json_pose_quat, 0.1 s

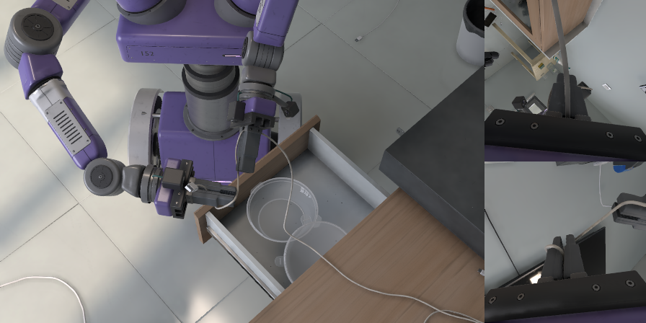R 600 111 381, 12 99 -1, -99 12 0, 6. L 519 135 348, 92 -11 -37, 37 46 81, 3. Camera 1111 191 1410, -49 -5 -87, -6 100 -3
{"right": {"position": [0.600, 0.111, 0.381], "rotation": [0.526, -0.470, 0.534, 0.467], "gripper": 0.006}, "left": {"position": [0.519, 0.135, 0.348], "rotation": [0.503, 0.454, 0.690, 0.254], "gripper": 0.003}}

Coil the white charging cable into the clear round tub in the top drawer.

{"right": {"position": [0.600, 0.110, 0.394], "rotation": [0.572, -0.510, 0.492, 0.413], "gripper": 0.000}, "left": {"position": [0.519, 0.109, 0.308], "rotation": [0.556, 0.388, 0.719, 0.154], "gripper": 0.022}}
